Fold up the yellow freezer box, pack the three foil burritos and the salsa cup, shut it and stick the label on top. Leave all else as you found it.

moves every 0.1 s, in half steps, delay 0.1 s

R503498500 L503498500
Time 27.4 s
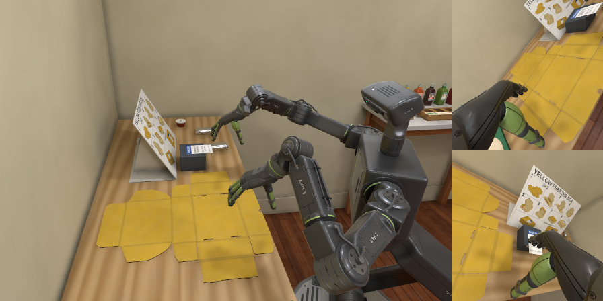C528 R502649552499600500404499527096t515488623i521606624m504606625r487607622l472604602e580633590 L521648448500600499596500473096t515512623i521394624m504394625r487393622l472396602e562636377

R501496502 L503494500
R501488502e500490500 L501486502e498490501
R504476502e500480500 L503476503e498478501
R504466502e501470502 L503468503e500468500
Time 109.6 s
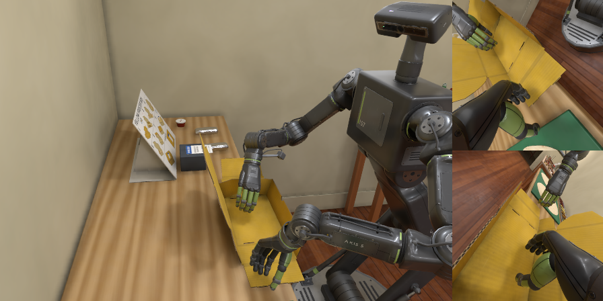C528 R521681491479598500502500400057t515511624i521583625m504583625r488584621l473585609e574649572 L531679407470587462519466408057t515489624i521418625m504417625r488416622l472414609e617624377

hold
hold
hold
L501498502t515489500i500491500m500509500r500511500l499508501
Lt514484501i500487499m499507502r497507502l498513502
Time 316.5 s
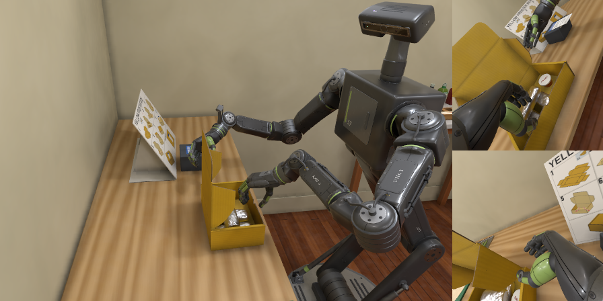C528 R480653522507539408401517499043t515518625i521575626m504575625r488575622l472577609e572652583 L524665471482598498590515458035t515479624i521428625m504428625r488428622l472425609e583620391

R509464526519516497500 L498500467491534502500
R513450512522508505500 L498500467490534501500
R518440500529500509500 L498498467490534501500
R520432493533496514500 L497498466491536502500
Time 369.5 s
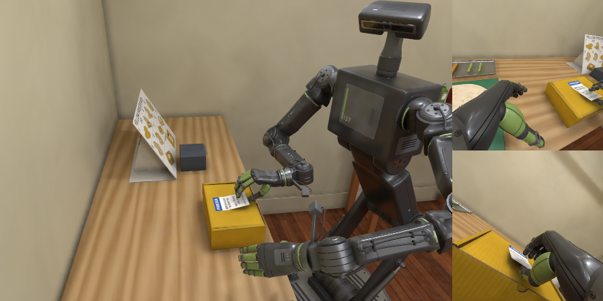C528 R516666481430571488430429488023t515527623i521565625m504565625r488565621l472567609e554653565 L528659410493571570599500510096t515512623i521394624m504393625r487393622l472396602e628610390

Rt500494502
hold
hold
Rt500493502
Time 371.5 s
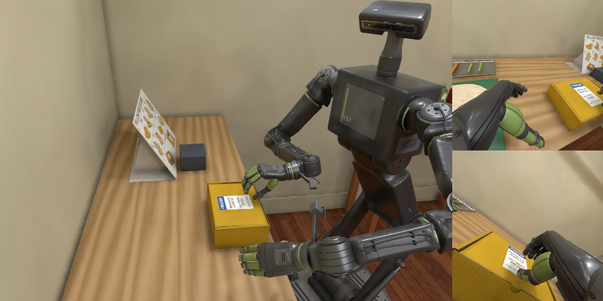C528 R522661482440579490422439486028t515522625i521565625m504565625r488565621l472567609e554653564 L528658410493571570599500511096t515512623i521394624m504393625r487393622l472396602e628610390

R479476497504496465500t500507499e480486486
R478486495504494465500e481484487
R478494495504492465500
R475498495504492465500
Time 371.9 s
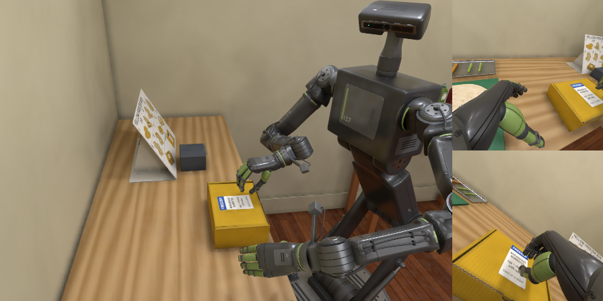C528 R518658480464593491409463480022t515528624i521565625m504565625r488565621l472567609e550650562 L528659410493571570599500510096t515512623i521394624m504393625r487393622l472396602e628610390

R473500496504492465500
R473500496504492465500
R475500495504494465500
R476502494504494465500
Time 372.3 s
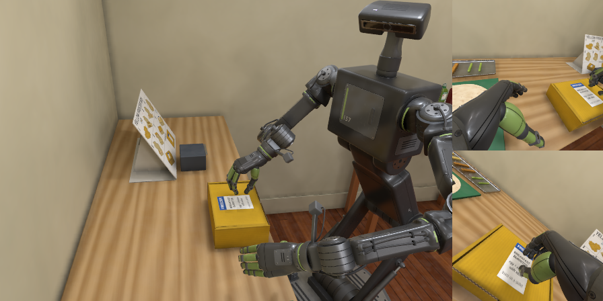C528 R513659479491599493404489474022t515528624i521565625m504565625r488565621l472567609e546647558 L528659410493571570599500510096t515512623i521394624m504393625r487393622l472396602e628610390

R475502495504492465500
R480500498504494473500
R492498499501496486500
hold
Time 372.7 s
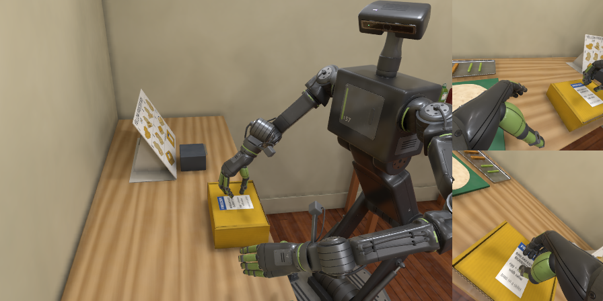C528 R509660477511599496405509470022t515528624i521565625m504565625r488565621l472567609e543644554 L527659410493571570599500510096t515512623i521394624m504393625r487393622l472396602e628610390

hold
hold
hold
R500500506
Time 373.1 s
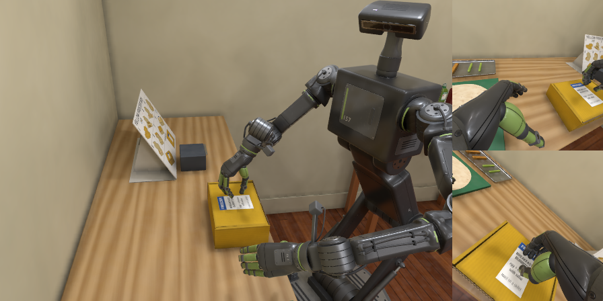C528 R510660477511599496405509469022t515528624i521565625m504565625r488565621l472567609e543644554 L528659410493571570599500510096t515512623i521394624m504393625r487393622l472396602e628610390

R498500507
hold
hold
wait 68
R535514520500502500500
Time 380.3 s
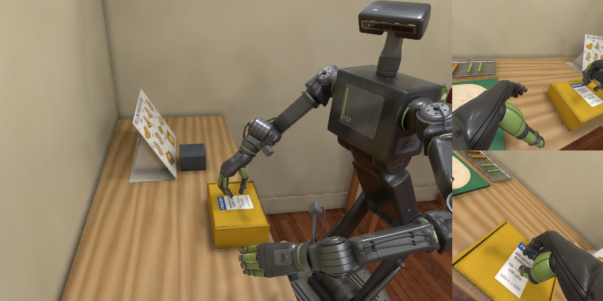C528 R509660478511599496405509470022t515528624i521565625m504565625r488565621l472567609e543644555 L528659410493571570599500510096t515512623i521394624m504393625r487393622l472396602e628610390

R567528535500506500500
R567530535e528530536
R549526527500502500500
R524524513500502500500
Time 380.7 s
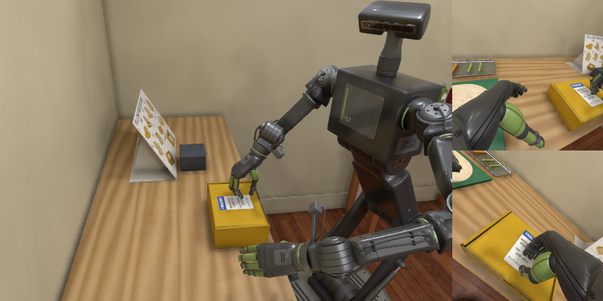C528 R521665484510599496404509472022t515528624i521565625m504565625r488565621l472567609e549650562 L528658410493571570599500510096t515512623i521394624m504393625r487393622l472396602e628610390

R501518504
R482510500
R472504498m500500501
R466502497i500502501
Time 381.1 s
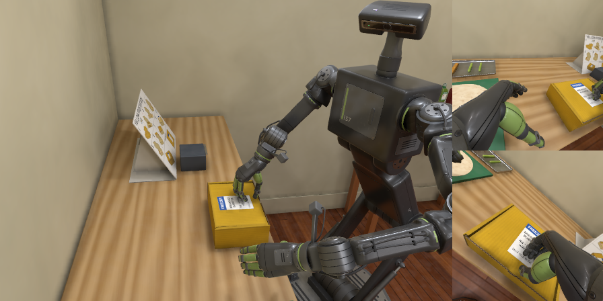C528 R520669484510599495404509473020t515528624i521563624m504563624r488565621l472567609e550650563 L528659410493571570599500510096t515512623i521394624m504393625r487393622l472396602e628610390

R462502498m500503502
R459502498i500504502
R461504497m499505502
R461504497i501506502m499506503
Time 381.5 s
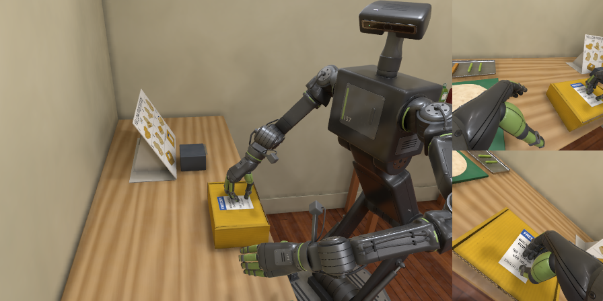C528 R513668483510599495404509473018t515529624i521561624m504561624r488565621l472567609e548649562 L528659410493571570599500510096t515512623i521394624m504393625r487393622l472396602e628610390

R463504497i501508502m499507503
R465506496i501508502m500507503
R468506493i500508501m500508503
R477506485i500509501
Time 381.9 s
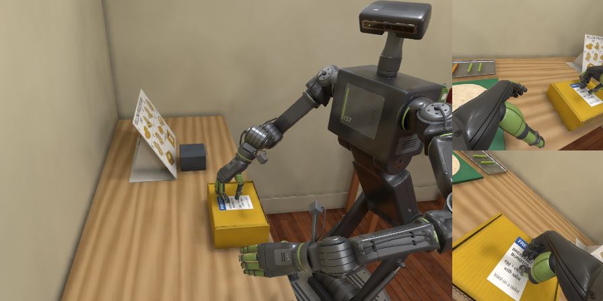C528 R504668481510599495404508473018t515529624i521562625m504562624r488565621l472567609e545646559 L528658410493571570599500510096t515512623i521394624m504393625r487393622l472396602e628610390

R488506479m500509503
R498508476i501507501
R506508474m500508503
R517508477i501505501m500508503
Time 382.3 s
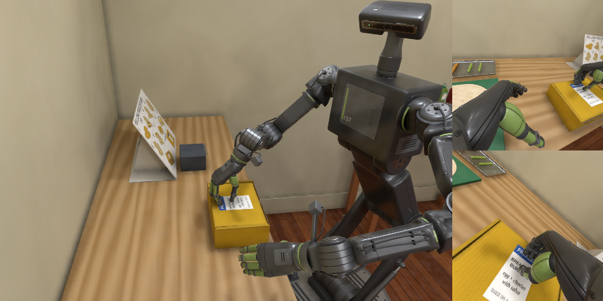C528 R502668477510599496404508473022t515529624i521567625m504564625r488565621l472567609e544644554 L528658410493571570599500510096t515512623i521394624m504393625r487393622l472396602e628610390

R525510484i500503501
R536510493i500501501
R541510502i500499501e508510506
R543512508i500496500m501501502
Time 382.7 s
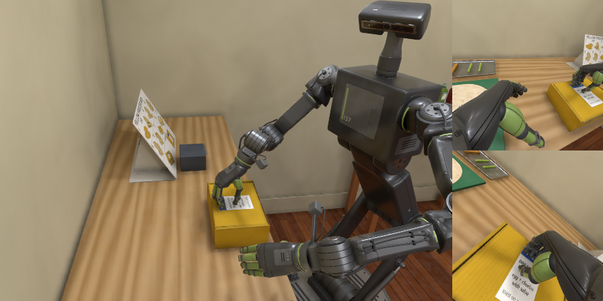C528 R507668473509599495404507473027t515529624i521570626m504570626r488565621l472567609e545645553 L528659410493571570599500510096t515512623i521394624m504393625r487393622l472396602e628611390

R545512509i500495499m501499502
R546512511m500497502
R546512511i500498499m500497501
R546512511m500496500
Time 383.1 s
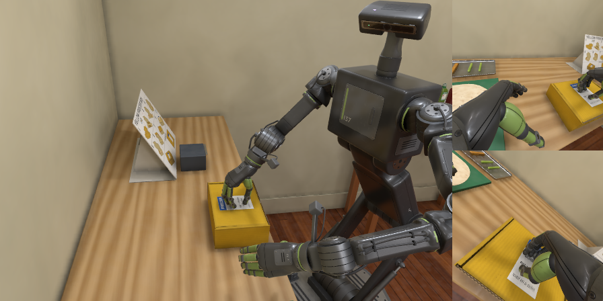C528 R515668475508600495404507473024t515528624i521566626m504569627r488565621l472567609e548648554 L528659410493571570599500510096t515512623i521394624m504393625r487393622l472396602e628610390

R545510509m500497500
R545510509m500497500
R542508509
R526506506
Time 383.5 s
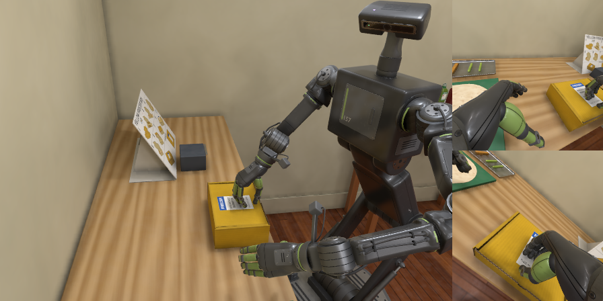C528 R522668476509599495404507473022t515528624i521565625m504565626r488565621l472567609e550650555 L528659410493571570599500510096t515512623i521394624m504393625r487393622l472396602e628610390

hold
R505506503
hold
Rm499500501
hold
Rt500499500i500501500m499502501r500502500l500501500
R501488517500498500500t500487500i500513500m500514501r500514500l501512500
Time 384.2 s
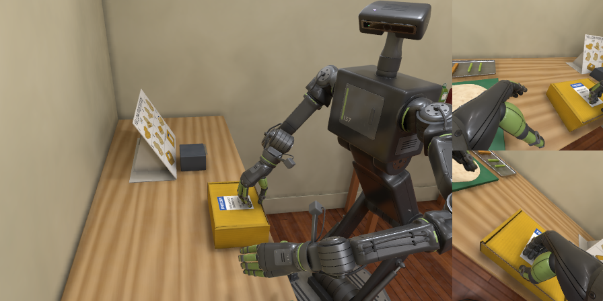C528 R525668476510599495404508473021t515528624i521565625m504564625r488565621l472568609e551651555 L528659410493571570599500510096t515512623i521394624m504393625r487393622l472396602e628610390

R498460541500494500500t500480500i500520500m500523500r500515501l500518501
R491446560498490504500m500518499r500513501
R487452574498486507500m500510499r500510500l501507500
R487468584499482508500m500502500l500504499e488484588
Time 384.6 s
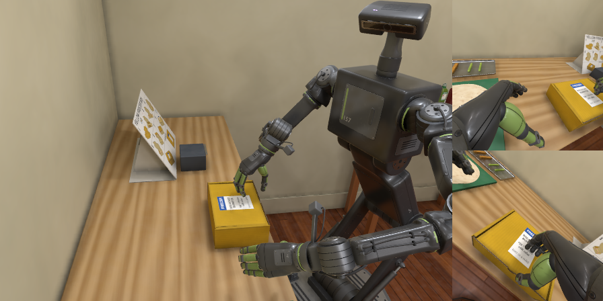C528 R523660488507600495406505466061t515509624i521584625m503585625r488582622l472586610e548649565 L528659410493571570599500510096t515512623i521394624m504393625r487393622l472396602e628610390

R487478590498478510500e497480608
R485482591496476511500
R485484594498476513500
R485484594498476513500
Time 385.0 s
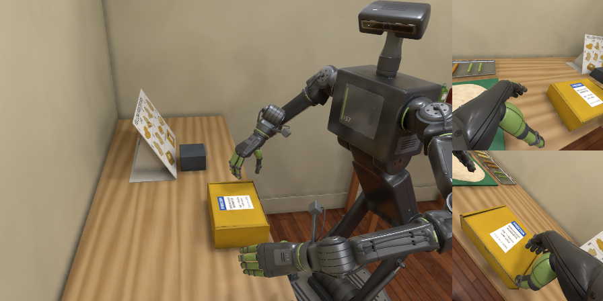C528 R520656508499600494413496450062t515508624i521585625m503585626r488586622l472588609e550644591 L528659410493571570599500510096t515512623i521394624m504393625r487393622l472396602e628610390

R485484594496476511500
R485484594496476511500
R485484594498478513500
R489486570499484508500
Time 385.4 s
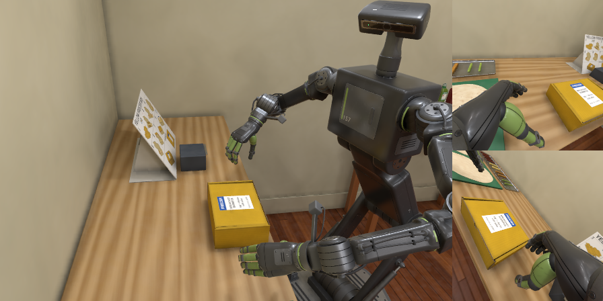C528 R516652529491599491425487435062t515508624i521585625m503585626r488586622l472589609e560628620 L528658410493571570599500510096t515512623i521394624m504393625r487393622l472396602e628610390

R496492529500492503500
hold
hold
hold
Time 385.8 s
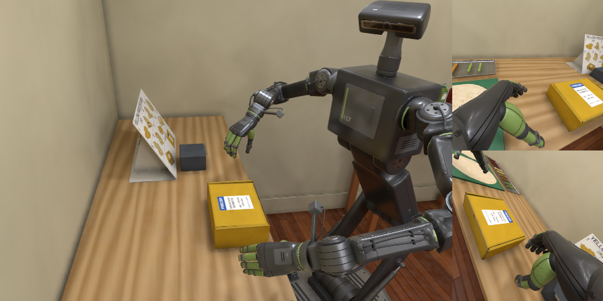C528 R515652532490599491427486433062t515508624i521585625m503585626r488586622l472589609e561623624 L527659410493571570599500510096t515512623i521394624m504393625r487393622l472396602e628611390

hold
hold
R504498502
hold
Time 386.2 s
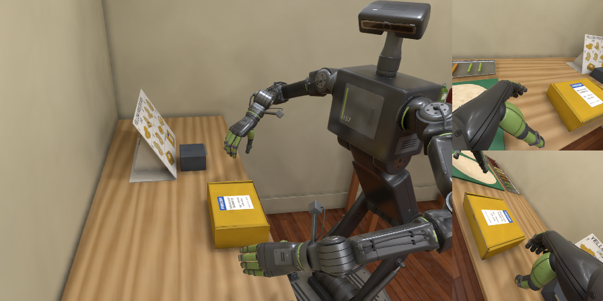C528 R515652532490599491427486433062t515508624i521585625m503585626r488586622l472588609e561623624 L528658410493571570599500510096t515512623i521394624m504393625r487393622l472396602e628610390

R503498500
hold
hold
hold
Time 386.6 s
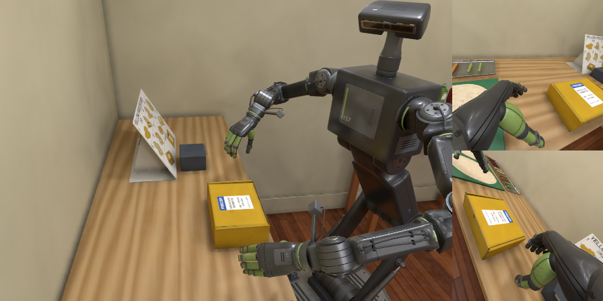C528 R515652532490599491427486433062t515508624i521585625m503585626r488586622l472589609e561623624 L527659410493571570599500510096t515512623i521394624m504393625r487393622l472396602e628610390

hold
hold
hold
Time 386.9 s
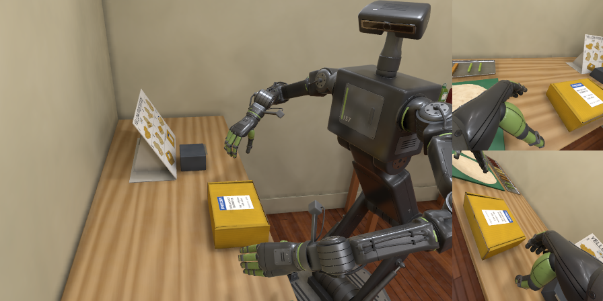C528 R515652532490599491427486433062t515508624i521585625m503585626r488586622l472589609e561623624 L528659410493571570599500510096t515512623i521394624m504393625r487393622l472396602e628610390

hold
hold
hold
hold
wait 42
done
